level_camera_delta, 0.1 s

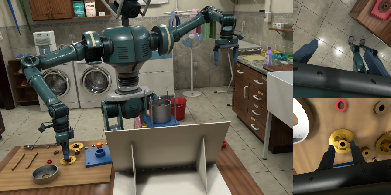R -393 597 1020, 1 100 0, -23 0 97, 36. L 397 295 1357, 0 100 0, -91 0 -41, 110. Base. Camera 1463, -2 33 95, 100 6 0

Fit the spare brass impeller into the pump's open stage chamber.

R501513501 L500500500 B500500500
